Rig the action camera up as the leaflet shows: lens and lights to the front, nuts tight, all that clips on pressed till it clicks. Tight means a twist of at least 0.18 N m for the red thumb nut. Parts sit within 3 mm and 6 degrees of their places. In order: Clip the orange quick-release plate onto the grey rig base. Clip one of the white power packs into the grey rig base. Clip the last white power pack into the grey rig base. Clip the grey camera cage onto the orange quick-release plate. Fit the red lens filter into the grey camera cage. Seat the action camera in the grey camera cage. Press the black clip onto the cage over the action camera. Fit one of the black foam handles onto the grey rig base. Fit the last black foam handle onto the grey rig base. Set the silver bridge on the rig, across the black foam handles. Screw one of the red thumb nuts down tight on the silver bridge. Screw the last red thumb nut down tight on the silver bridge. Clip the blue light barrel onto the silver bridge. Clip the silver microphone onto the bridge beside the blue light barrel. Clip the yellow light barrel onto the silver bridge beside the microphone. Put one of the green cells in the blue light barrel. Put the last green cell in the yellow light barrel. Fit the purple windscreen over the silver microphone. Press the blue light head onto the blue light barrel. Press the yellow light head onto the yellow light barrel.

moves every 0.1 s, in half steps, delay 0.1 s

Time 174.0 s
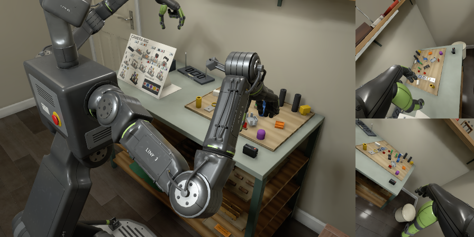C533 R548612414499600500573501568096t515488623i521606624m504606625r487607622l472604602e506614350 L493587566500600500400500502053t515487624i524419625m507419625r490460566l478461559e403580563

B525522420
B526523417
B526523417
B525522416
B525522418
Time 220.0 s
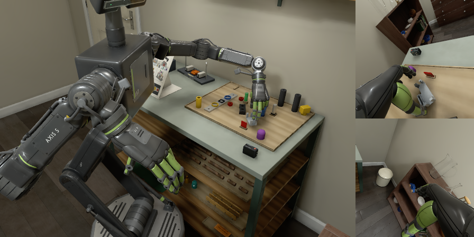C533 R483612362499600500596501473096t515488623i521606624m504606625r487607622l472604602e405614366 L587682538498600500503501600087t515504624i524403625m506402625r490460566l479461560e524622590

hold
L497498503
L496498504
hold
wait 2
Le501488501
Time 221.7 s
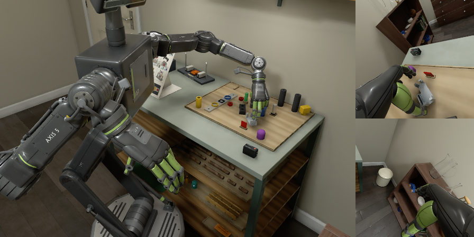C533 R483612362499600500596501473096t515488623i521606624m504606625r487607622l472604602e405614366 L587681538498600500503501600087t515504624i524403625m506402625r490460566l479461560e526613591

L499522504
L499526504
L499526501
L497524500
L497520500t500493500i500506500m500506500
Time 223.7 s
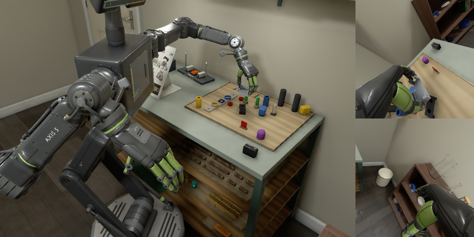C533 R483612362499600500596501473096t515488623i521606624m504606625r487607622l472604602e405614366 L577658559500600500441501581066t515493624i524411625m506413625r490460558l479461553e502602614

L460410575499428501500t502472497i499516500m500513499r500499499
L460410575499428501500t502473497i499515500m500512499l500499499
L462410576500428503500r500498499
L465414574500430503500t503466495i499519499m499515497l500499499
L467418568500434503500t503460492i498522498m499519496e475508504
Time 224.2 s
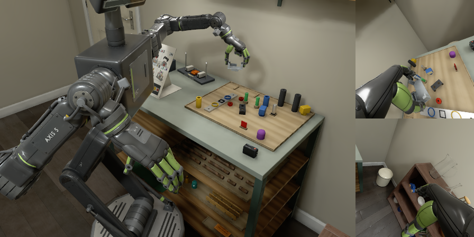C533 R483612362499600500596501473096t515488623i521606624m504606625r487607622l472604602e405614366 L566634580501600499403501526066t515494624i524411625m506413625r490458556l478459551e479602622

L474434555500448503500t504457491i498523498m500520496e490506502
L482454537501464501500i498524498m500520496e499506499
L492478517501480501500e507500498
L499494504t503458491i499523498m500519496
Lt503460492i499521498m500518497
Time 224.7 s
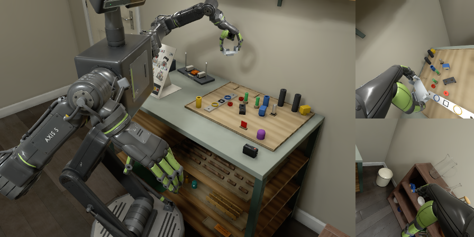C533 R483612362499600500596501473096t515488623i521606624m504606625r487607622l472604602e405614366 L561621590501600500401501490066t515494625i523412625m506413625r490458556l478459551e475604623

Lt503462493i499520498m500517497
Lt503464494m499516498
Lt502465494i498519499r500499499
L501498499t502466495i498518499m499515498
L503500497t502467495
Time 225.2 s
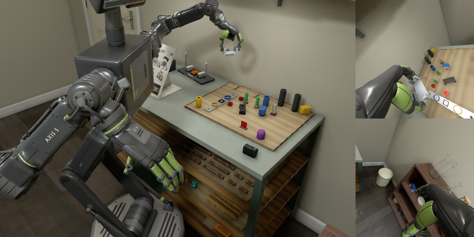C533 R483612362499600500596501473096t515488623i521606624m504606625r487607622l472604602e405614366 L561621590501600500400501490066t515494624i524412625m506413625r490457556l478459551e475603623

Li499518499
hold
hold
B500500505
B501500518
B501500536
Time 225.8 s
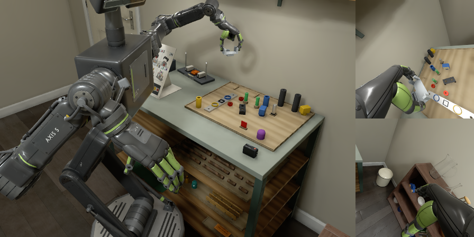C533 R484612362499600500596501473096t515488623i521606624m504606625r487607622l472604602e405614366 L561622591500600500401500490066t515494624i524412625m506413625r490457555l478459551e475603623

B502501551
B502501558
B502501559
B502501552
B501501537
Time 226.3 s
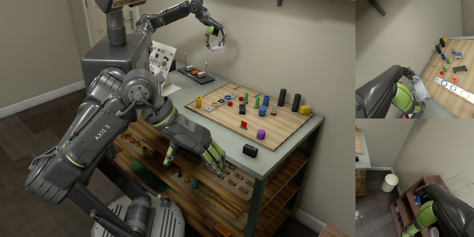C533 R508612373499600500600501492096t515488623i521606624m504606625r487607622l472604602e431614362 L542622612500600500404500472066t515494624i524412625m506413625r490457555l478459551e452603627

B500500519
hold
hold
hold
hold
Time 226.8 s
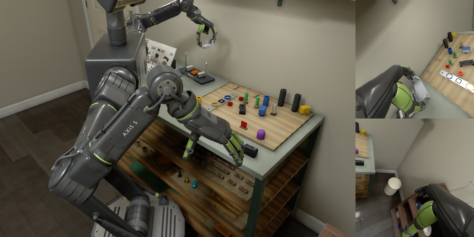C533 R517612378499600500600501499096t515488623i521606624m504606625r487607622l472604602e440614362 L534622619501600500406501465066t515494624i524412625m506413625r490457555l478459551e443603628

hold
L500512519500486500500
L500528538500470500500
L492550559499454498500
L487566577499442498500
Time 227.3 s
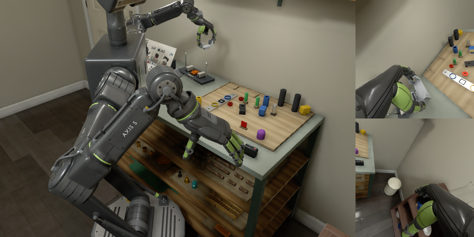C533 R517612378499600500600501499096t515488623i521606624m504606625r487607622l472604602e440614362 L534625623500600500411500455066t515494624i524412625m506413625r490457555l478459551e442603628

L483574586500434500500
L484576588500432500500
L487576588500432500500
L487576588501432502500
L486578590501430502500
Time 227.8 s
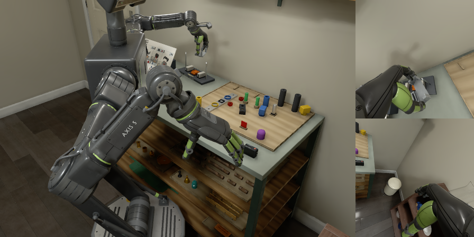C533 R517612378499600500600501499096t515488623i521606624m504606625r487607622l472604602e440614362 L530645645501600499452500412066t515494624i524412625m506413625r490457555l478459551e441602628

L486578590500430500500
L486578587502432499500
L486578587502432499500t501467495m500515497
L487574584500434500500
L489568576500438500500
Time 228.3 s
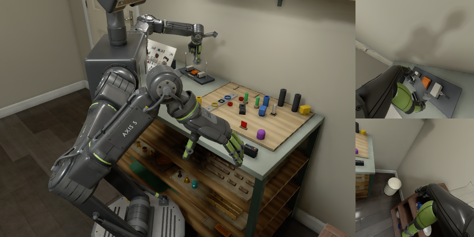C533 R517612378499600500600501499096t515488623i521606624m504606625r487607622l472604602e440614362 L526669672501600499521499402066t515494624i524412625m506413625r490457555l478459551e460603628

L493558549500458500500
L497544521501480502500e545510488
L499522506e522502493
hold
hold
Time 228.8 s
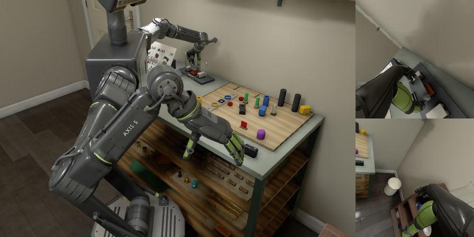C533 R517612378499600500600501499096t515488623i521606624m504606625r487607622l472604602e440614362 L524681682500600499546499411066t514494624i524412625m506413625r490457555l478459551e471606626

L499498498
hold
L502506499500496500500
L502510496501492502500
L502512496
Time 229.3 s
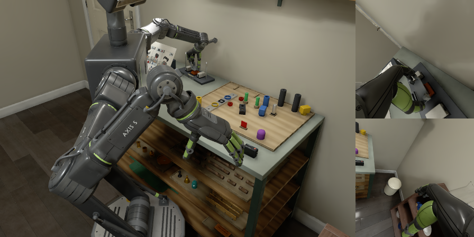C533 R517612378499600500600501499096t515488623i521606624m504606625r487607622l472604602e440614362 L524681682500600500547500412066t514494624i524412625m506413625r490457555l478459551e472606625

L502510499
L500510500
L497510499
hold
hold
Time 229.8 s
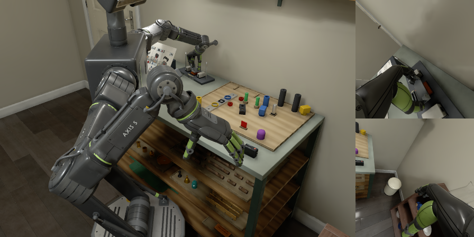C533 R517612378499600500600501499096t515488623i521606624m504606625r487607622l472604602e440614362 L524684682500600500549500413066t514494624i524412625m506413625r490457555l478459551e475608625

hold
L503488501498500504500t504467495
L503474501
L501476502
hold
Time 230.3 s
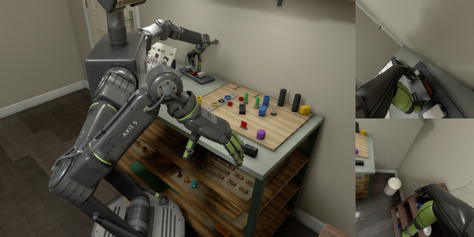C533 R517612378499600500600501499096t515488623i521606624m504606625r487607622l472604602e440614362 L525682682498600499549500413066t515494624i524412625m506413625r490457555l478459551e475607625

L499496498
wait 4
L499496498
hold
hold
L497498499
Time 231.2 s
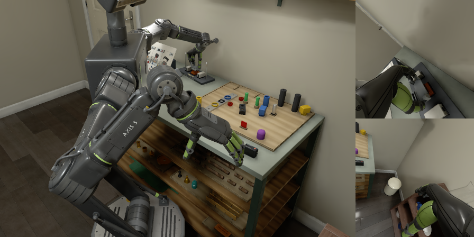C533 R517612378499600500600501499096t515488623i521606624m504606625r487607622l472604602e440614362 L525681682498600499549500413066t515494624i524412625m506413625r490457555l478459551e475607625

hold
L497502499
L496506498
L496510498
L497510499
L499510498
L499510498
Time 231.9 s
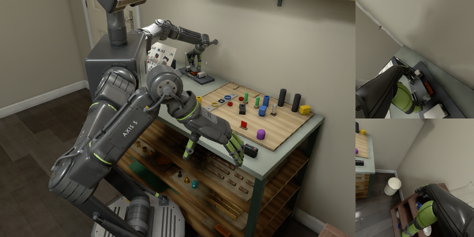C533 R517612378499600500600501499096t515488623i521606624m504606625r487607622l472604602e440614362 L524683682498600499549500413066t515494624i524412625m506413625r490457555l478459551e475607625

L500508500
hold
hold
hold
L500488500
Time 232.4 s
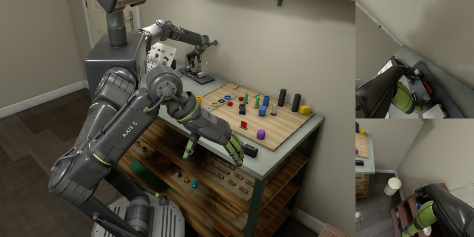C533 R517612378499600500600501499096t515488623i521606624m504606625r487607622l472604602e440614362 L524684682498600499549500413066t515494624i524412625m506413625r490457555l478459551e475608624

L500474500
L502478499
L499490498
hold
hold
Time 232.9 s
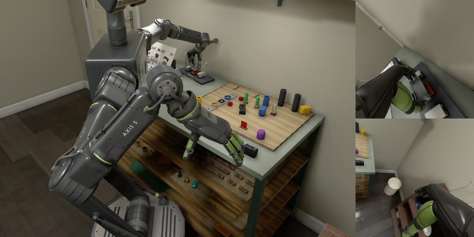C533 R517612378499600500600501499096t515488623i521606624m504606625r487607622l472604602e440614362 L524681682498600499549500413066t515494624i524412625m506413625r490457555l478459551e474607625

L500504500
L498510501501498497500
L497512499
L499510498
L501508497
L500508500
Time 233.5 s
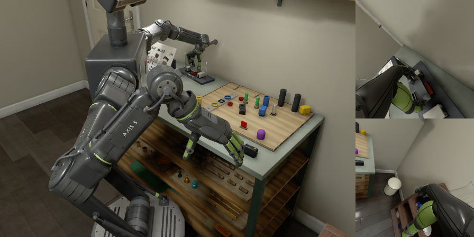C533 R517612378499600500600501499096t515488623i521606624m504606625r487607622l472604602e440614362 L524684682499600500550500413066t515494624i524412625m506413625r490457555l478459551e475608625

hold
L499500498
hold
hold
hold
L500504500
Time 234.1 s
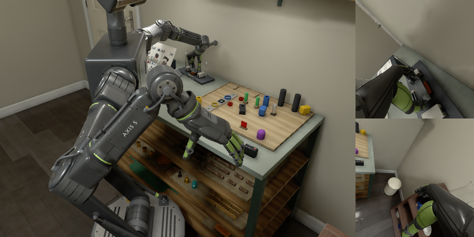C533 R517612378499600500600501499096t515488623i521606624m504606625r487607622l472604602e440614362 L524685682499600500550500413066t515494624i524412625m506413625r490457555l478459551e475608624

L500510500
L499514498
L500518500
L500522500
L500522500t502466495
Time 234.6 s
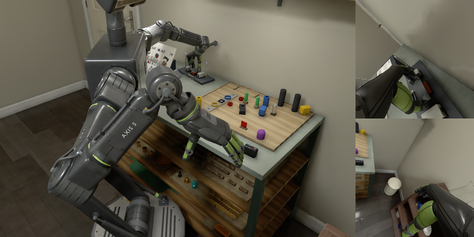C533 R516612377499600500600501499096t515488623i521606624m504606625r487607622l472604602e440614362 L524685682500600500550500414066t515494624i524412625m506413625r490457555l478459551e476609624

L500522500
hold
hold
L500508500t502474498i499513500m500511499
L500496500t500491500i500505500m500504500
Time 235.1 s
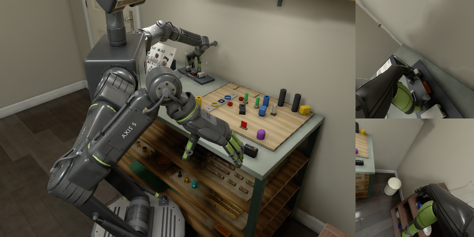C533 R516612377499600500600501499096t515488623i521606624m504606625r487607622l472604602e440614362 L524685682500600500550500414066t515494624i524412625m506413625r490457555l478459551e476609624

L500496500t500501500i500499500m500499500
L500492500t500503500i500497500m500497500
L499470498t500504500i500495500m500495500
L499448498t500511500i500489500m500489500r500502504l500500503
L499460498t500508500i500494500m500492500r500501503l500501503
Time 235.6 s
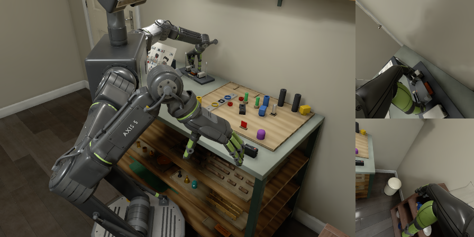C533 R517612378499600500600501499096t515488623i521606624m504606625r487607622l472604602e440614362 L524681682499600500550500413075t515499624i524407625m506409625r490457556l478459551e474608625

Lt500504500i500498500m500496500r500502507l501502506
Lt500498500r500501504l500501504
Ll500500503
Lr500500502l500500501
Lt500501500i499499500m500506500
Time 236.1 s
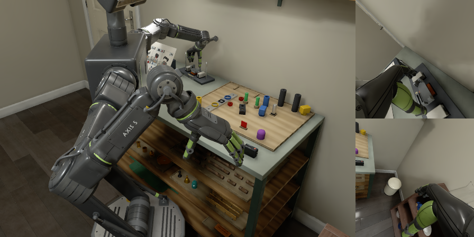C533 R517612378499600500600501499096t515488623i521606624m504606625r487607622l472604602e440614362 L524678682499600500550500413086t515504624i524403625m506403625r490459562l478460557e473606625

Lt500504500i496496500m499527493r500500502
Lt500506499i493493499m499548471r500500502l501501501
Lt500507498i493494498m500544455l500500501
Lm501525462r500500502l500500502
hold
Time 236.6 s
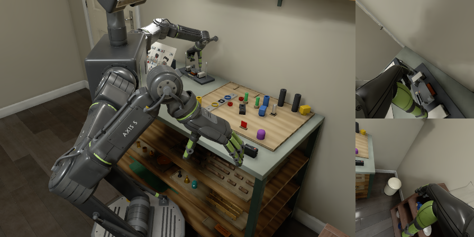C533 R517612378499600500600501499096t515488623i521606624m504606625r487607622l472604602e440614362 L524678682499600500550500413069t514511623i516398625m506455583r490459565l478461559e473606625

Li499497499m501502493
Lm500500495
hold
hold
L505444492t500494502i500503501
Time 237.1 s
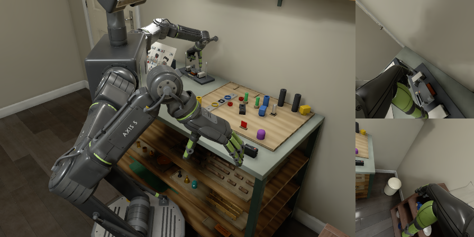C533 R517612378499600500600501499096t515488623i521606624m504606625r487607622l472604602e440614362 L524678682499600500550500413071t515512623i515395624m506457574r490459566l478461560e473606625

L513396480502502499500t501485502i500511502
L535402454502524499500t501483501i500512501
L558436430500548500500i500513500
L577470411500562500500t500489500i500510500
L586496401498564501500t500487500i500512500
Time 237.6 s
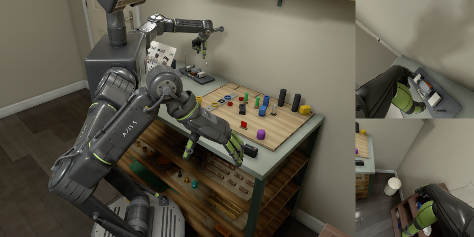C533 R517612378499600500600501499096t515488623i521606624m504606625r487607622l472604602e440614362 L534659670500600500528500404046t516495624i515410625m506457574r490459566l478461560e467602627

L591508397498566501500t500492500i500512500
Re500498500 L589510397500566500500t500495500i500505500e526494493
L585510394500566500500t500498500i500504500
L582508394499564498500
L574510389497566499500t500495499i501509499m500500499r500500499l501500499
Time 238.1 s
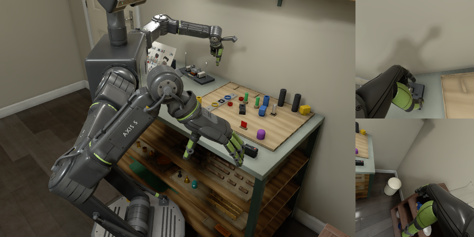C533 R517612378499600500600501499096t515488623i521606624m504606625r487607622l472604602e440614362 L558661642499600501467500406030t515484624i515422626m506457574r490459566l478461560e473602625

L568508384497568499500t500499500i500501500m501500500l501500500
L559510380500570500500
L549512375500572500500m500500501e529502489
L538510372497570499500e532498487
L529508370497568499500e529500486
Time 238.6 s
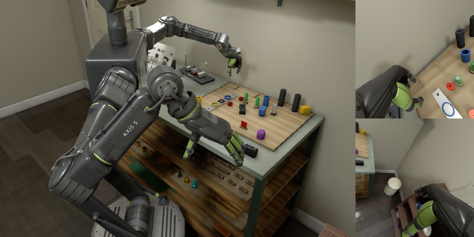C533 R517612378499600500600501499096t515488623i521606624m504606625r487607622l472604602e440614362 L575665609499600501416499446027t515483624i515424626m506457574r490459566l479461559e482603622

L520508367497568499500e531502485
L510510366497568499500e530504484
L500508365499568498500e533504481
L492508368499566498500r500500501e538500478
L489510367498564501500
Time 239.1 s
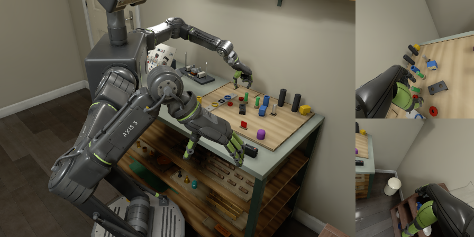C533 R517612378499600500600501499096t515488623i521606624m504606625r487607622l472604602e440614362 L579668572499600501400499508027t515483624i515424626m506457574r490459566l479461559e491603617

L488508365498564501500
L488508365498564501500
L487512371498562501500
L489524389497554499500
L490542417497542499500e539524457
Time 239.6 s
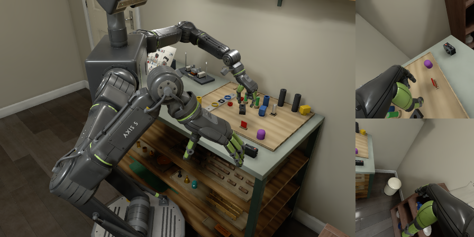C533 R517612378499600500600501499096t515488623i521606624m504606625r487607622l472604602e440615361 L575672533499600500425499566028t515483624i515424626m506457574r490459566l479461560e508607604

L491552456497524499500e522522472
L495552489
L498532504
L498510504
hold
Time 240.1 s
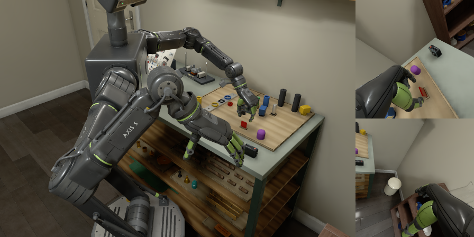C533 R517612378499600500600501499096t515488623i521606624m504606625r487607622l472604602e440614362 L575682527499600499433500574028t515483624i515424626m506457574r490459566l479461560e511611600

hold
hold
hold
L499498506
hold
L498498504
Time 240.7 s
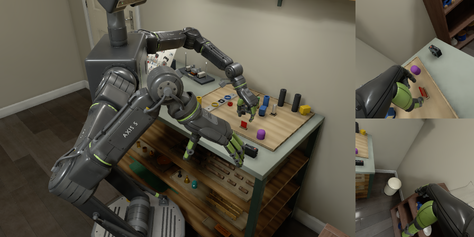C533 R517612378499600500600501499096t515488623i521606624m504606625r487607622l472604602e440614362 L575683528499600499432500574028t515483624i515424626m506457574r490459566l479461560e511611600

hold
hold
L497512502500498500500
L494528502502494499500
L494534502
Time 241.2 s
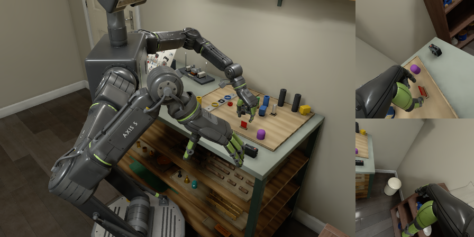C533 R517612378499600500600501499096t515488623i521606624m504606625r487607622l472604602e440614362 L574685528499600500431499573028t515483624i515424626m506457574r490459566l479461560e511612600

L496528500t500494500i500506500
L498516501t500488500i500512500
Lt500488500i500512500
Lt500497499i500504499r500500499
Lt501485496i502516495m500500498r500500498l500500498
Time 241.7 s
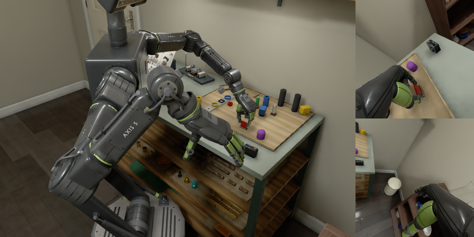C533 R517612378499600500600501499096t515488623i521606624m504606625r487607622l472604602e440614362 L574690528499600500430499572015t515475625i515432626m506457574r490459566l479461560e511615599

Lt503471489i505530488m500500497r500500497
L498494504t504462483i506537482m500500497r500500497l500500497
L497472507m500500497r500500497
L495450515499496498500t504462483i507537482m500500497r499500497l501500498
L480452551499472498500m500500497r499500497l501499498
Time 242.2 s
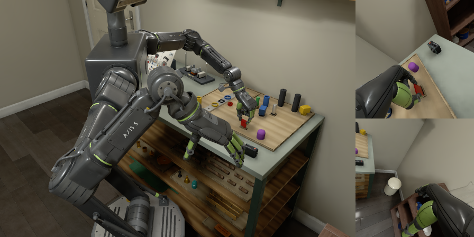C533 R517612378499600500600501499096t515488623i521606624m504606625r487607622l472604602e440614362 L574686528499600500430500572012t515472624i517434625m506456571r491460562l479461556e511613600

L465468591500446500500m500500497r500500497l500499498
L457480615500434500500t505464484i506536482m500500497l500500498e423486570
L455488620500430500500t505465485i506535483m500500497r500499497l500500498
L456492622500430500500t505466485i506534484m500500497l500499498
L456492622500430500500t505467486i506533485m500500497l500499498
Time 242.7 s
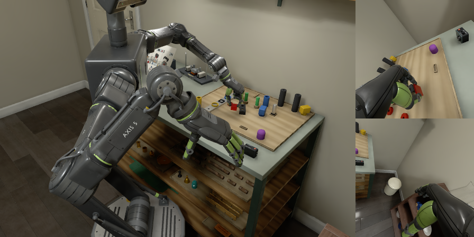C533 R517612378499600500600501499096t515488623i521606624m504606625r487607622l472604602e440615362 L564679555500600500403500526012t515472624i515434625m506456566r490459558l479460553e494609615

L455492623500428500500m500499498r500499498
L454492621500428500500t504467487i506532486l500499499
L455492623501430502500t504468487m500499499r500499499e438486522
L455492623501430502500e445482518
L456492622500430500500
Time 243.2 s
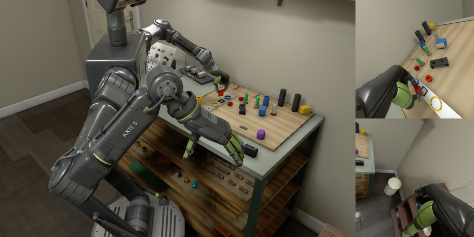C533 R517612378499600500600501499096t515488623i521606624m504606625r487607622l472604602e440614362 L552677588501600500408501460013t516472624i515434625m506455563r490458556l478458551e473608625

L456492622500428500500
L456492622501428502500
L455492620499430503500
L455492623498428501500
L456492622500430500500
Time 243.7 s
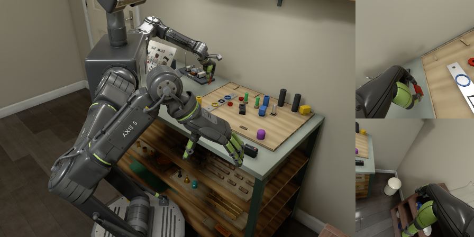C533 R517612378499600500600501499096t515488623i521606624m504606625r487607622l472604602e440614362 L540675622500600500453500412013t516473624i515434625m506455563r490458556l478458551e461604628

L456492622501430502500
L455492623501428502500
L455490620500430500500
L457490619500430500500t503469488i506531487r499499500
L459490616500432500500
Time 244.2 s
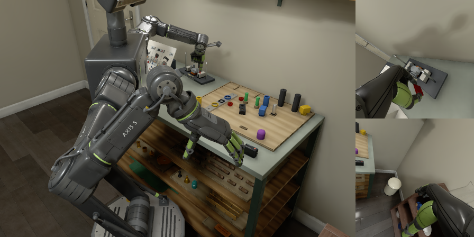C533 R517612378499600500600501499096t515488623i521606624m504606625r487607622l472604602e440614362 L528673656500600499519499402013t516473624i515434625m506455563r490458556l478458551e458604628

L462494604500438500500
L472508572503458501500
L487520539503478501500t502469488i506531487e528504496
L495516515503490501500
Lt502470488
